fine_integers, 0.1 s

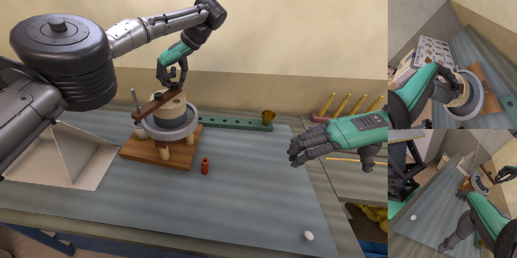R 384 -244 216, 0 0 -100, -1 100 0, 96, tips 15 -27 114, 21 120 115, 4 120 116, -13 121 113, -28 117 92. L 620 148 266, 0 0 -100, 9 -100 0, 19, tips 15 -28 125, 24 -61 126, 6 -63 126, -10 -40 61, -21 -40 55. Base. Head 8 38. Camera 124 12 539, 72 11 -68, 14 -99 -1
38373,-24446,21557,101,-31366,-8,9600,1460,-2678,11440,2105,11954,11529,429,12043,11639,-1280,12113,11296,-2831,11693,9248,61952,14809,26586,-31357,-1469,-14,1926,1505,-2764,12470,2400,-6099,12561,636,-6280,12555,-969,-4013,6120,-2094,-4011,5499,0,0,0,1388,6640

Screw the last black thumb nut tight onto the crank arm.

38327,-24442,21574,101,-31370,-7,9600,1461,-2763,11381,2109,12001,11528,429,12083,11607,-1286,12130,11288,-2854,11751,9215,61880,14783,26546,-31377,-921,-11,435,1506,-3965,12169,2293,-5416,12367,623,-5694,12268,-972,-4012,5904,-2094,-4011,5299,-8,6,0,1364,6623
